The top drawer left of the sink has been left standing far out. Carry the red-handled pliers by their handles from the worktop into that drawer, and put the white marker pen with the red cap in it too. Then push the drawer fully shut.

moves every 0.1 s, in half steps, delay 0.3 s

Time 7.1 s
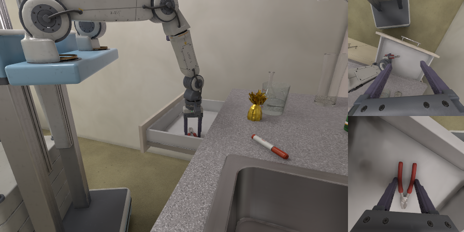C522 R513611452500600500400500498046e484482436 L488509492500600500493500600080e423411488

hold
hold
R498474498 L487500527500490500500
R497444496500498500477 L473498556500480498500
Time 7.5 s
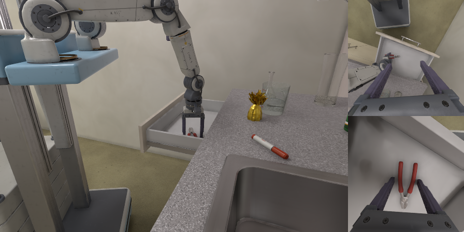C522 R513611452500600500400500499064e484482435 L488509492500600500493500600080e423411488

R500404488500496500500 L453498588500466498500
R500378476498494502500 L442498604500458498500
R500368457497492505500 L438500598500458500500
R501368439497488507500 L445500581500464502500
R512378421497486505500 L463500551
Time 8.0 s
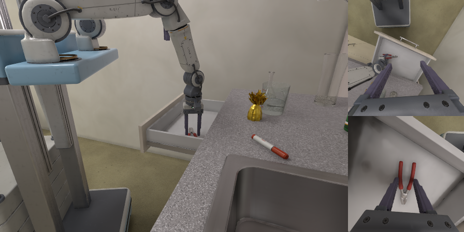C522 R513605452500600500400500498041e483476435 L485509498501600500485500599080e420411489

R524388406499486504500 L478500526502488502500
R536404394498486502500
R546418386500486500500
R558436380500486498500
